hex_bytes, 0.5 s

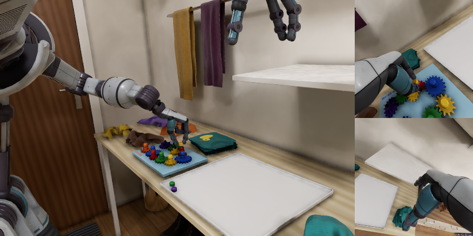R 183 -6 609, 0 100 0, 92 0 38, 119, tips 21 -14 152, 30 130 154, 6 130 155. L -22 425 1145, 5 100 -6, -90 1 -43, 6, tips 21 -39 153, 24 -76 155, 9 -55 83. Camera 518, -2 26 96, 100 8 0

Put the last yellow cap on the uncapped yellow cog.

8007FF80080080080000080080080080080080080080080067A870824800800800FFF800800800800800800800800800
